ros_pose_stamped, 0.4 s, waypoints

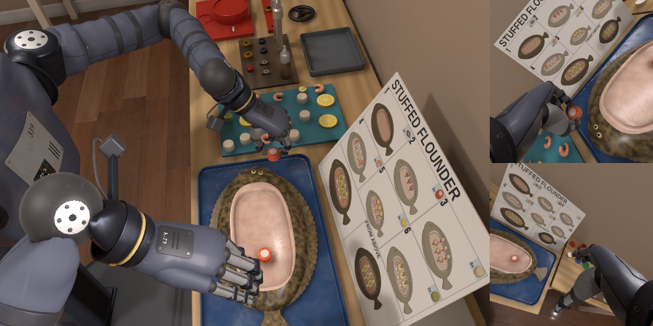R 458 -259 310, 0 0 -100, 100 0 0, 96, tips 15 -12 123, 21 106 124, 4 106 125, -13 107 122, -28 104 102. L 547 120 97, 0 0 -100, -97 23 0, 13, tips 15 -27 124, 15 -66 125, 7 -45 63, -10 -43 56, -22 -41 51. Base. Camera 565 -485 824, -9 62 -78, 99 0 -11
right_pose: {position: {x: 0.4581, y: -0.2592, z: 0.3102}, orientation: {x: -0.707, y: -0.707, z: 0.000, w: 0.000}}
right_gripper: {position: 0.0960}
right_thumb: {thumb_x: 0.0149, thumb_y: -0.0120, thumb_z: 0.1231}
right_index: {index_x: 0.0211, index_y: 0.1056, index_z: 0.1242}
right_middle: {middle_x: 0.0040, middle_y: 0.1063, middle_z: 0.1253}
right_ring: {ring_x: -0.0125, ring_y: 0.1067, ring_z: 0.1216}
right_little: {little_x: -0.0281, little_y: 0.1043, little_z: 0.1022}
left_pose: {position: {x: 0.5468, y: 0.1201, z: 0.0970}, orientation: {x: 0.622, y: -0.783, z: -0.001, w: 0.002}}
left_gripper: {position: 0.0135}
left_thumb: {thumb_x: 0.0152, thumb_y: -0.0270, thumb_z: 0.1242}
left_index: {index_x: 0.0148, index_y: -0.0662, index_z: 0.1251}
left_middle: {middle_x: 0.0068, middle_y: -0.0447, middle_z: 0.0626}
left_ring: {ring_x: -0.0101, ring_y: -0.0429, ring_z: 0.0556}
left_little: {little_x: -0.0218, little_y: -0.0414, little_z: 0.0511}
base: {forward: 0.0000, left: 0.0000, turn_left: 0.000}

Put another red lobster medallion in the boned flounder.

right_pose: {position: {x: 0.4580, y: -0.2592, z: 0.3102}, orientation: {x: -0.707, y: -0.707, z: 0.000, w: 0.000}}
left_pose: {position: {x: 0.5176, y: -0.0218, z: 0.0885}, orientation: {x: 0.618, y: -0.786, z: -0.001, w: 0.002}}
left_gripper: {position: 0.0000}
left_thumb: {thumb_x: 0.0160, thumb_y: -0.0368, thumb_z: 0.1211}
left_index: {index_x: 0.0164, index_y: -0.0553, index_z: 0.1222}
left_middle: {middle_x: 0.0068, middle_y: -0.0447, middle_z: 0.0625}
left_ring: {ring_x: -0.0102, ring_y: -0.0435, ring_z: 0.0553}
left_little: {little_x: -0.0212, little_y: -0.0406, little_z: 0.0513}
